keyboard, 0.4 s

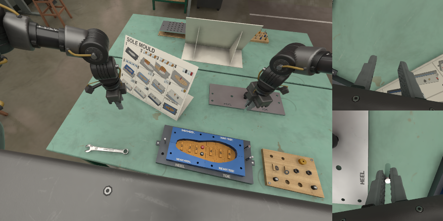R 400 611 397, 1 100 0, 14 0 -99, 11. L -209 567 389, 0 100 0, -14 0 99, 38. Base. Head 9 59. Camera 1516, 0 85 52, 100 0 0

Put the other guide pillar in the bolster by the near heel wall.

R> x11 B 30 3 10.9
